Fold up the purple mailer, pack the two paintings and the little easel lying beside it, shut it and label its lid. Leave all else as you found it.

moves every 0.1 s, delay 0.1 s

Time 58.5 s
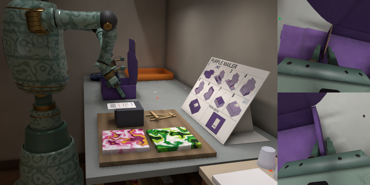C515 R482600595551586504519493402020e467496551 L470595659535593510520502402023e427501708

R499506501499500497500 L477476530495500524488
L477492542496500518500
L479506552497500511494
L482514556
L485518555500499502494e466516528
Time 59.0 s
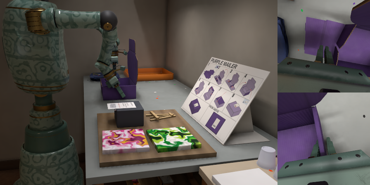C515 R482600595551586504520493402020e467496551 L459585677501600502519502402006e416491720

L488526549e472522521
L490534541
L494534526
L498529513
L500521505
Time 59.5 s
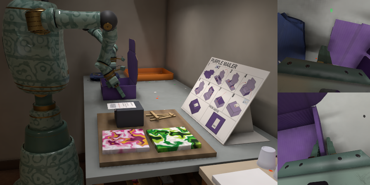C515 R482600595551586504520493402020e467496551 L453600700499600502520502402000e404501730

L500514501
L500507500
hold
hold
L501504496500504500500
